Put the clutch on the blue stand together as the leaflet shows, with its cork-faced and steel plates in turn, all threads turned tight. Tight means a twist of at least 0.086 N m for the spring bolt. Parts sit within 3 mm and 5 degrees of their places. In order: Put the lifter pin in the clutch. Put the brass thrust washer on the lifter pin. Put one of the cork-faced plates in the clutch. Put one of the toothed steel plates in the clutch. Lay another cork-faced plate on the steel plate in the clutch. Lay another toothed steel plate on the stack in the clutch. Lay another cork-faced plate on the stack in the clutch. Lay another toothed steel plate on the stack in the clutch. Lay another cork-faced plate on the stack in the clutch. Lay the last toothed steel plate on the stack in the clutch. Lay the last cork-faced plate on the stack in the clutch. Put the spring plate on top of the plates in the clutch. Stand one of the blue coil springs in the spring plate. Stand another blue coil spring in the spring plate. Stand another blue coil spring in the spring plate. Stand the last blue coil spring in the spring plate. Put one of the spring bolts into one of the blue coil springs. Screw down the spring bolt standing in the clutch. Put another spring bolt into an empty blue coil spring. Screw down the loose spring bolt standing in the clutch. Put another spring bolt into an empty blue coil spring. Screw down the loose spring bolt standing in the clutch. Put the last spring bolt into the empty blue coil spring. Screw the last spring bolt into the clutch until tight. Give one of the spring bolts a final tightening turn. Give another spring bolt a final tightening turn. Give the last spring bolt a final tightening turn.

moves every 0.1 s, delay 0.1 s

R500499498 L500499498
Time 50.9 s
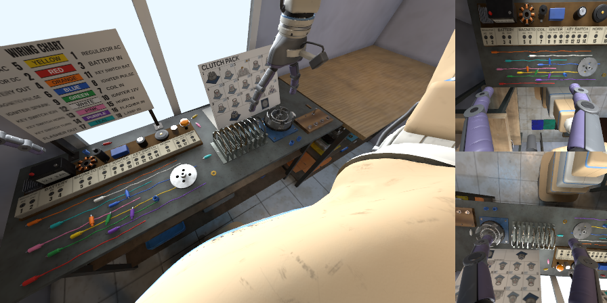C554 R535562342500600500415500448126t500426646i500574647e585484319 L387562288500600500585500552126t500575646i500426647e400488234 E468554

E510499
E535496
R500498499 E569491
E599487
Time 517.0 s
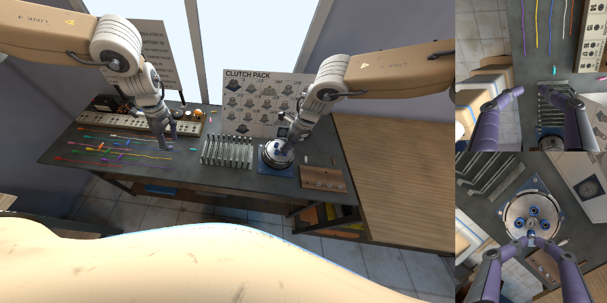C557 R562622333500600500577500564006t500488645i500511646e589521295 L454606330500600500514500599023t500520646i500480647e409515310 E508557

hold
hold
R500498499500524500500t500520490i500472485
R500499499500547500500t500528483i500460473
R500499498500556500500t500529482i500460472
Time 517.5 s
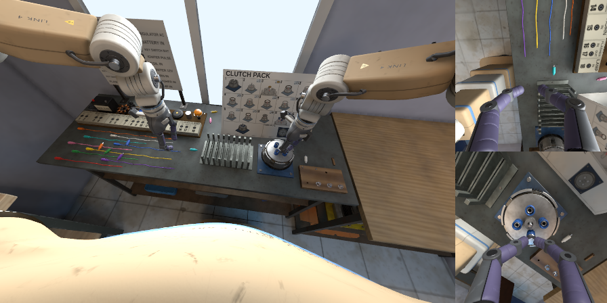C557 R562622333500600500594500535006t500489645i500511646e590523295 L454606330500600500514500599023t500520646i500480647e409515310 E508557

R500498498500558500500i500459472
R500498498500558500500
R500499498500557501500
R500499498500557501500
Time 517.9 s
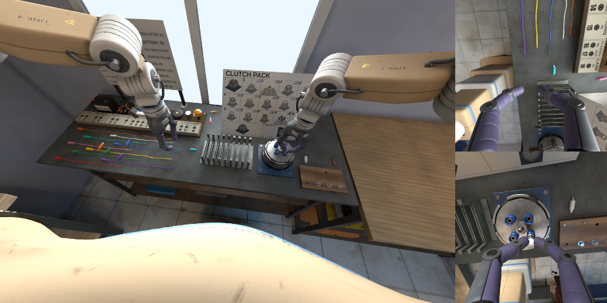C557 R562622332500600500588500453005t500489645i500511646e593528294 L454606330500600500514500599023t500520646i500480647e409515310 E508557

R500499498500558500500
R500499498500557500500e499504502
R500499498500558500500e497500501
R500498498500557500500e498501502
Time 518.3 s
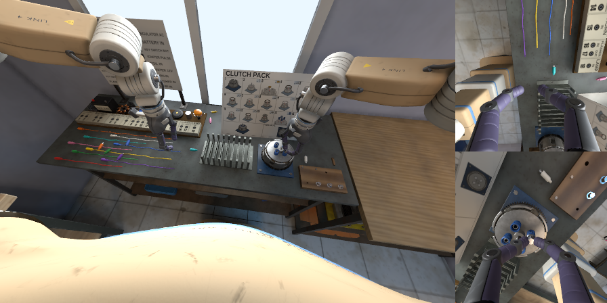C557 R562623332500600500522500402005t500489645i500511646e593530295 L454606330500600500514500599023t500520646i500480647e409515310 E508557

R500499498500557501500e499500501
R500499498500557500500e497500501
R500499498500558500500e498502501
R500498498500558500500e499501501
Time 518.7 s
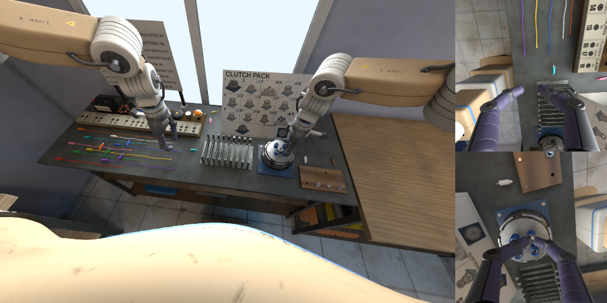C557 R562622332500600499441499419005t500489645i500510646e593530295 L454606329500600500514500599023t500520646i500480647e409515310 E508557

R500499498500557500500e498501501
R500499498500558499500e496501502
R500498498500558499500e496501501
R500498498500558500500e498500501
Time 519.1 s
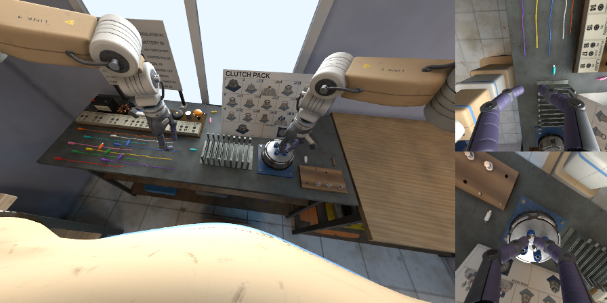C557 R562622333500600499402500481005t500489645i500511646e593530294 L454606330500600500514500599023t500520646i500480647e409515310 E508557

R500499499500558500500e497499502
R500499499500558500500
R500498498500557499500e497503501
R500499499500557500500e497498501
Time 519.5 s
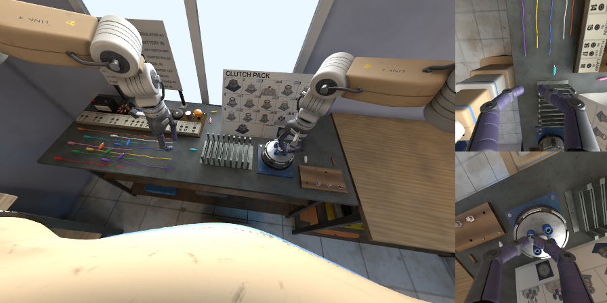C557 R562623333500600500428500570005t500489645i500511646e593531295 L454607330500600500514500599023t500520646i500480647e409515310 E508557

R500499499500557500500
R500498498500557500500e498501501
R500499499499555500500t500522488i500467481
R500498499499534500500t500508497i500488495
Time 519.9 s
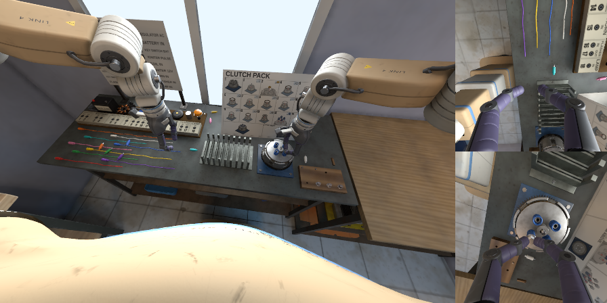C557 R562624333500600500493500600005t500489645i500511646e594532295 L454607330500600500514500599023t500520646i500480647e409516310 E508557

R500498499500514500500t500499500i500501500
R500498499t500497500i500503500
R500498498i500503500
hold
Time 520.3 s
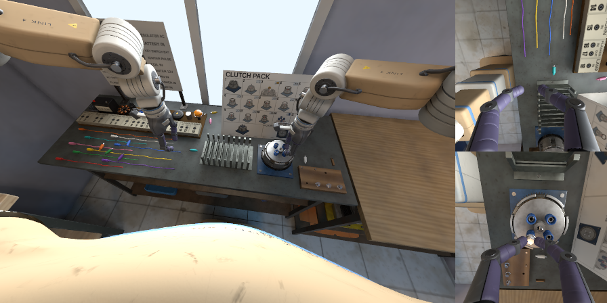C557 R562623333500600500515500599011t500485646i500513646e594533295 L454608330500600500514500599023t500520646i500480647e409516310 E508557

R500498498500495500500
R501497498500475500500
R501496498500454500500
R500496499500443500500i500502500e494487502
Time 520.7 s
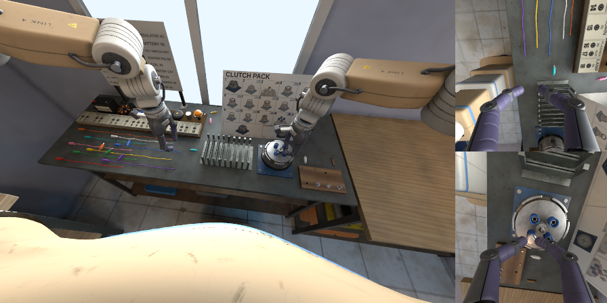C557 R562623333500600500479500598012t500485645i500514647e594531295 L454608330500600500514500599023t500520646i500480647e409516310 E508557

R500498499500442500500e493487502
R500499498500440500500i500501500
R500498498500440500500
R501499499501441500500t500499501e493487500
